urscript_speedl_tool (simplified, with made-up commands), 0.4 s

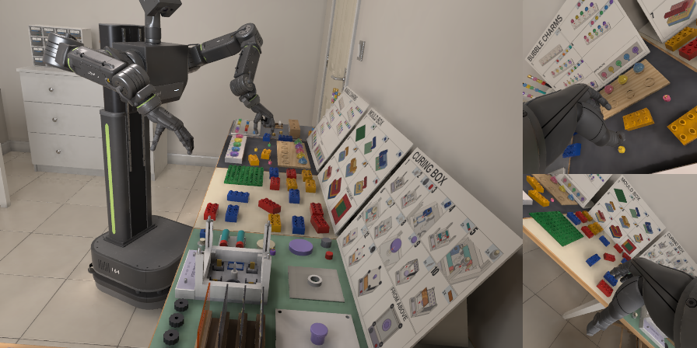R -219 348 1033, 0 100 0, 100 0 6, 81, tips 13 -10 103, 18 89 104, 3 90 105, -11 90 102, -24 88 86. L 41 418 1525, 0 100 0, -99 0 -17, 28, tips 12 -12 105, 12 -69 105, 5 -36 61, -8 -34 55, -18 -33 49. Base. Camera 515, 3 36 93, 100 -8 0

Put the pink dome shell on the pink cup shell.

right: speedl(in_tool([0.000, 0.000, 0.000, 0.00, 0.00, 0.00]), a=5)
right: rq_move(0)
right: set_thumb([0.000, 0.000, 0.000])
right: set_index([0.000, 0.000, 0.000])
right: set_middle([0.000, 0.000, 0.000])
right: set_ring([0.000, 0.000, 0.000])
right: set_little([0.000, 0.000, 0.000])
left: speedl(in_tool([0.001, -0.219, 0.005, -0.01, 0.00, -0.39]), a=5)
left: rq_move(156)
left: set_thumb([0.000, 0.007, 0.000])
left: set_index([0.000, 0.000, 0.000])
left: set_middle([0.000, -0.001, 0.003])
left: set_ring([-0.002, 0.000, 0.002])
left: set_little([0.000, 0.000, 0.000])
set_base([0.000, 0.000, 0.000])
